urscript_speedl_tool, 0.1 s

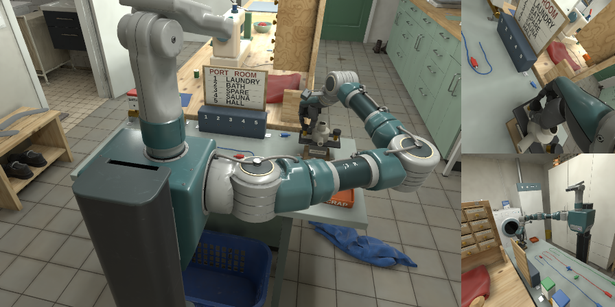R 261 551 939, -1 100 0, -37 0 93, 13, tips 16 27 124, 16 67 125, 7 44 65, -9 41 58, -22 41 52. Base. Camera 1558, 0 58 82, 100 0 0

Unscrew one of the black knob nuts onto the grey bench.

speedl(in_tool([0.003, 0.002, 0.001, 0.02, 0.06, 1.68]), a=5)
rq_move(224)
set_thumb([0.000, 0.000, 0.000])
set_index([0.000, 0.000, 0.000])
set_middle([0.000, 0.000, 0.000])
set_ring([0.000, 0.000, 0.000])
set_little([0.000, 0.000, 0.000])
set_base([0.000, 0.000, 0.00])
